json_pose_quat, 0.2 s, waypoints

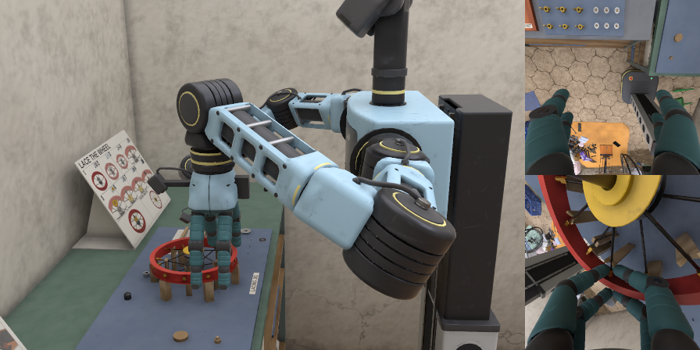R 403 -238 87, -46 28 -85, 56 -65 -51, 4, tips 19 -11 130, 19 9 130, -19 8 129, -19 -8 129. L 332 340 334, 0 0 -100, 0 -100 0, 112, tips 19 66 131, 19 -66 131, -19 -66 131, -19 66 131. Base. Camera 201 1058 683, 8 -95 -30, -100 -8 -2
{"right": {"position": [0.403, -0.238, 0.087], "rotation": [0.221, -0.892, -0.356, 0.168], "gripper": 0.004, "thumb": [0.019, -0.011, 0.130], "index": [0.019, 0.009, 0.130], "middle": [-0.019, 0.008, 0.129], "ring": [-0.019, -0.008, 0.129]}, "left": {"position": [0.332, 0.340, 0.334], "rotation": [0.000, -1.000, 0.000, 0.001], "gripper": 0.112, "thumb": [0.019, 0.066, 0.131], "index": [0.019, -0.066, 0.131], "middle": [-0.019, -0.066, 0.131], "ring": [-0.019, 0.066, 0.131]}, "base": [0.000, 0.000, 0.000]}

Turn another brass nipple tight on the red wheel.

{"right": {"position": [0.403, -0.234, 0.094], "rotation": [0.104, -0.933, -0.311, 0.148], "gripper": 0.006, "thumb": [0.019, -0.012, 0.130], "index": [0.019, 0.010, 0.130]}, "left": {"position": [0.331, 0.340, 0.334]}}
